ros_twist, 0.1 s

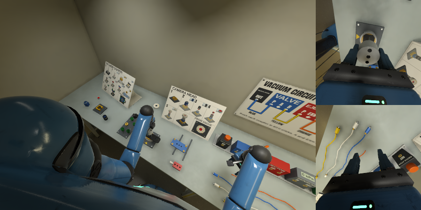R 436 -278 162, 0 0 -100, 71 70 0, 54. L 443 270 135, 0 0 -100, 99 -11 0, 56. Base. Camera 100 34 916, 57 28 -77, 44 -90 0

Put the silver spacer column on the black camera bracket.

right_twist: {linear: {x: 0.000, y: 0.000, z: 0.000}, angular: {x: 0.00, y: 0.00, z: 0.00}}
right_gripper: {position: 0.054}
left_twist: {linear: {x: -0.003, y: -0.002, z: -0.101}, angular: {x: 0.00, y: 0.00, z: 0.00}}
left_gripper: {position: 0.046}
cmd_vel: {linear: {x: 0.000, y: 0.000}, angular: {z: 0.00}}
